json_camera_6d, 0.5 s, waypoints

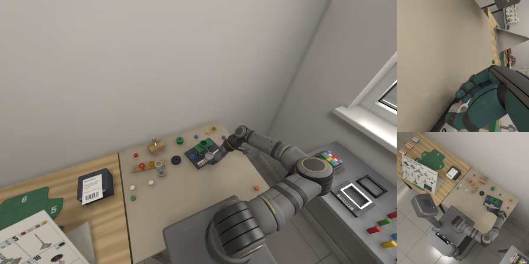R 79 144 844, -31 36 88, -70 55 -46, 25, tips 13 19 104, 17 56 105, 4 58 105. Base. Camera 750, 0 -67 -74
{"arm": {"position": [0.079, 0.144, 0.844], "rotation": [0.647, 0.758, -0.081, -0.697, 0.546, -0.464], "gripper": 0.025, "thumb": [0.013, 0.019, 0.104], "index": [0.017, 0.056, 0.105], "middle": [0.004, 0.058, 0.105]}, "base": [0.000, 0.000, 0.000]}

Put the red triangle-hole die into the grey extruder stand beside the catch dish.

{"arm": {"position": [0.055, 0.120, 0.865], "rotation": [0.643, 0.761, -0.083, -0.702, 0.543, -0.461], "gripper": 0.026, "thumb": [0.013, 0.020, 0.104], "index": [0.017, 0.058, 0.105], "middle": [0.004, 0.059, 0.105]}, "base": [0.000, 0.000, 0.000]}
